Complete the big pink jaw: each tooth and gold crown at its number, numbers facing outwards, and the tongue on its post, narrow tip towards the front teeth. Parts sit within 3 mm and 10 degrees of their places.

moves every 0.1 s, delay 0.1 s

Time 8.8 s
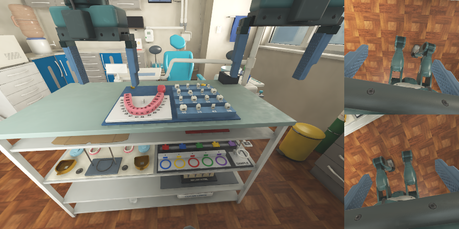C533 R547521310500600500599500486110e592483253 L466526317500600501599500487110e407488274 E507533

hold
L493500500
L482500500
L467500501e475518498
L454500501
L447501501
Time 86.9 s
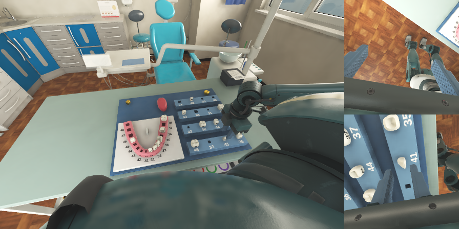C548 R559618322500600500517500401030e620539286 L389521261499600501587500549110e383498193 E470548

R500521499499500500500
R500518499
R501514500
R500507500
R500502500
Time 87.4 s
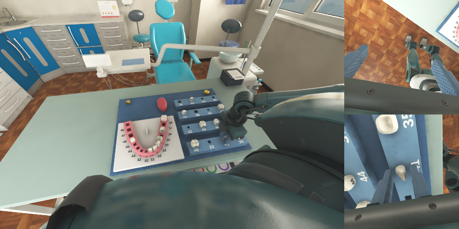C548 R559627322500600499517499401030e619539291 L389521261499600501587500549110e383498193 E470548

hold
R500500500500500500478
hold
hold
hold
hold
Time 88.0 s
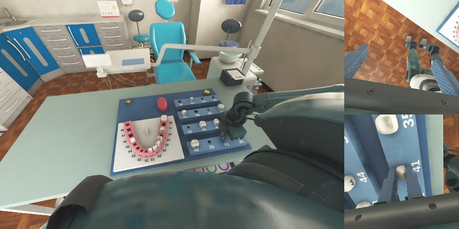C548 R559627322500600499517499401015e619539291 L389521261499600501587500549110e383498193 E470548

hold
R500490500
R499479500
R497467500500501499500
R491459499
R477463499500501500500
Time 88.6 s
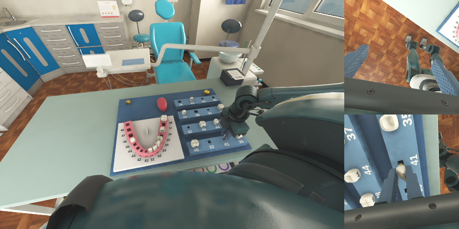C548 R558619322500600500516500401015e620539288 L389521261499600501587500549110e383498193 E470548

R462473499500502500500
R453486498500502500500
R448495495500502500500
R447499490500502501500
R449500487500502501500e456505548
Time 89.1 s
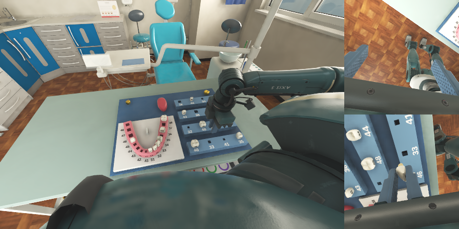C548 R539607321501600500513500401015e611541305 L389521261499600501587500549110e383498193 E470548

R450501485500502501500e451503544
R450500485500502500500e447503541
R449500487500502500500e443504536
R448500489500502501500e440504529
R448500490500502501500
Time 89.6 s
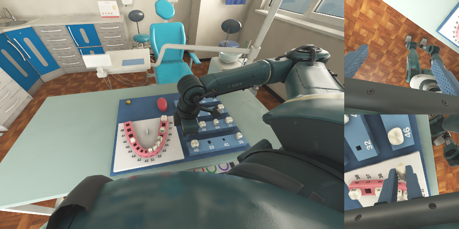C548 R511607314501600500510500400015e583544329 L389522261499600501587500549110e383498193 E470548

R449499490
R449500490500502500500
R449502490500502500500
R456510492
R465519493500501501500
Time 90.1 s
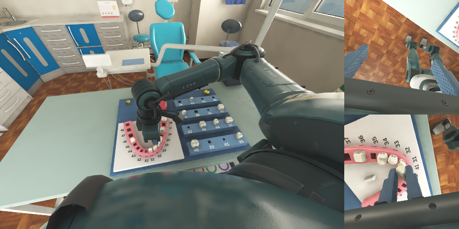C548 R484607309502600500506500400015e551547338 L389521261499600501587500549110e383498193 E470548

R481522496
R494519499e495507499
R500512501
hold
hold
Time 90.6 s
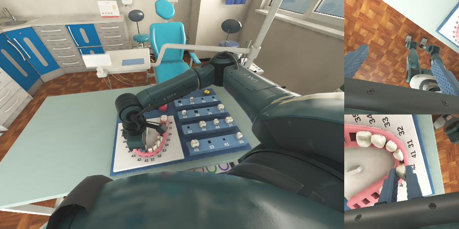C548 R474616308501600500505500400015e541551337 L389521261499600501587500549110e383498193 E470548

hold
R501501499
R501503499
R501505499
R500506500
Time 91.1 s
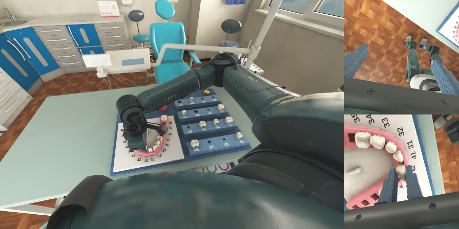C548 R474617308501600501505500400015e541552337 L389521261499600501587500549110e383498193 E470548

R500506500
R500506500
R500505500
R500505500
R500506500
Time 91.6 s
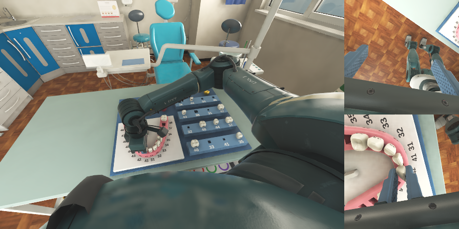C548 R474620308501600501505501400015e541553337 L389521261499600501587500549110e383498193 E470548

R501507500
R501506500
R501506500
R501505500
hold
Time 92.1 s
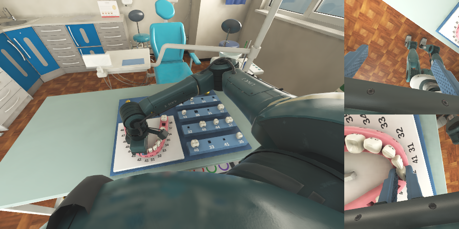C548 R474623308500600500505500400015e541555337 L389521261499600501587500549110e383498193 E470548

hold
hold
R501500500500500500510
R501500500500500500509
hold
hold
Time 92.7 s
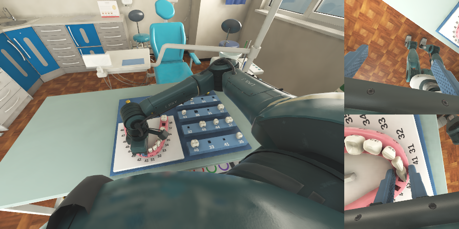C548 R474624308500600501505501400024e541555336 L389521261499600501587500549110e383498193 E470548

R499494500
R499485500
R503474505500500500507
R508466513
R516470524500499500500
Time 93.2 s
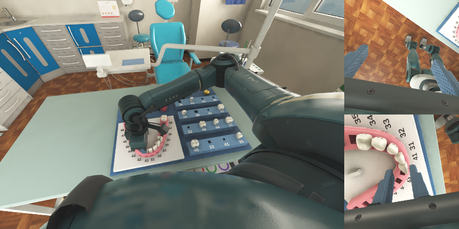C548 R475616309500600501505501400031e542552337 L389521261499600501587500549110e383498193 E470548

R524485536
R529497543500498499500
R530500545
R530500546500498500500
R530501546
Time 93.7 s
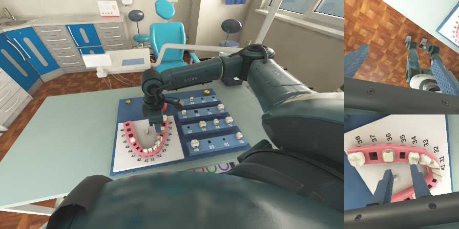C548 R489609329500600500508500400031e560547337 L389521261499600501587500549110e383498193 E470548

R530501545500498500500e528494493
R530501545e524494493
R530500545501498500500e521496493
R530500544
R530500545500498499500
